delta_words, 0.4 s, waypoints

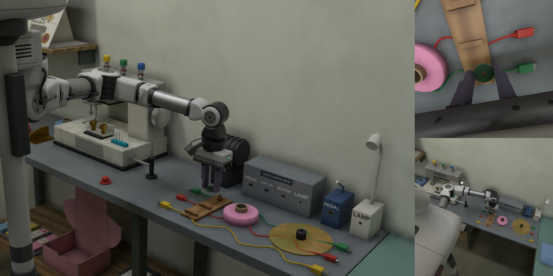R 43 649 1438, 0 100 0, -79 0 62, 33. Base. Camera 708, 2 33 94, 100 -5 0

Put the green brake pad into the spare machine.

R left 86 up 79 away 93 ccw 4 close 3 B500500500
